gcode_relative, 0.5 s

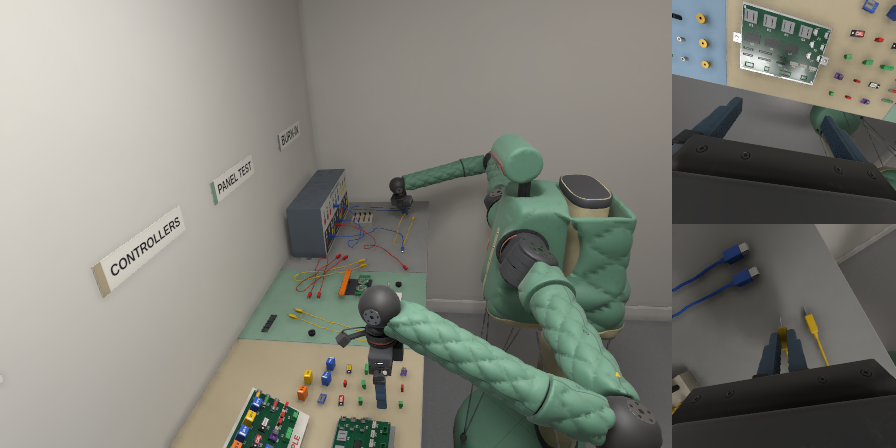R 507 -795 46, -13 -40 -91, -95 32 0, 11. L 456 698 256, 0 0 -100, 0 -100 0, 110. Base. Camera 341 1438 987, 23 -89 -40, -97 -20 -10

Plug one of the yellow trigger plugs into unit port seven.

T1 G91 G1 X16.0 Y23.2 Z79.6 A0.0 B-0.1 C15.7 S0.0
T2 G91 G1 X-0.2 Y0.4 Z-0.2
